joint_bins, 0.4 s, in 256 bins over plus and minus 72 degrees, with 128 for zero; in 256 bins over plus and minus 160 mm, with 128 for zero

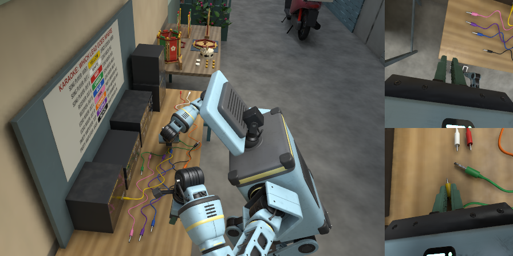R joints 123 49 -107 103 60 -101 136, 536 -386 796, 11 -61 -79, -98 -17 0, 10. L joints 145 70 -73 124 107 -109 58, 405 326 1058, 24 0 -97, 1 -100 0, 12. Torso joints 321. Base. Camera 313 960 1934, 5 -80 -60, -99 -10 4

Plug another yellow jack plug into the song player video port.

137 124 131 144 132 121 125 0 128 128 128 128 128 128 128 27 127 128 128 128
